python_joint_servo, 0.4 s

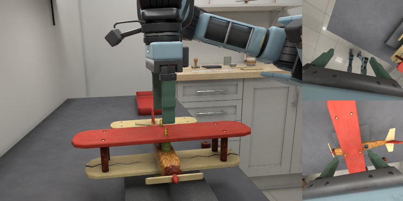R joints 141 31 -96 92 -74 93 74, 539 -141 172, 0 0 -100, -23 -97 -1, 90. L joints 145 42 -90 113 -69 97 -108, 444 169 202, 0 0 -100, 0 -100 0, 110. Torso joints 326. Base. Camera 713 254 288, -35 -91 -22, -93 36 -3
right.servo_j([2.463, 0.534, -1.668, 1.602, -1.289, 1.628, 1.298])
right.gripper.move(0.090)
left.servo_j([2.530, 0.725, -1.571, 1.965, -1.198, 1.694, -1.877])
left.gripper.move(0.110)
torso.move(0.326)
base.move(0.000, 0.000, 0.000)

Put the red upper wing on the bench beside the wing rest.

right.servo_j([2.412, 0.544, -1.690, 1.635, -1.336, 1.575, 1.322])
